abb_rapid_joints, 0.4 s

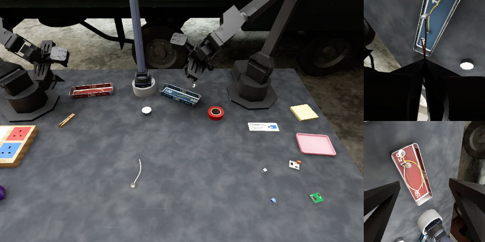R joints 61 -39 147 33 75 -28, 34 -295 132, -47 24 -85, -86 12 50, 60. L joints 60 -17 129 37 66 -63, 101 179 151, -42 -37 -83, 89 -35 -29, 0. Camera 774 111 614, -68 5 -73, 7 100 0
T_ROB_R: MoveAbsJ [61.0,-38.9,147.1,32.9,75.4,-28.1], vmax, fine, tool0;
T_ROB_R: g_MoveTo 59.8;
T_ROB_L: MoveAbsJ [59.6,-16.5,128.7,37.1,65.7,-62.7], vmax, fine, tool0;
T_ROB_L: g_MoveTo 0.0;

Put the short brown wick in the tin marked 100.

T_ROB_R: g_MoveTo 59.6;
T_ROB_L: MoveAbsJ [60.0,-17.3,129.3,37.1,67.1,-63.2], vmax, fine, tool0;
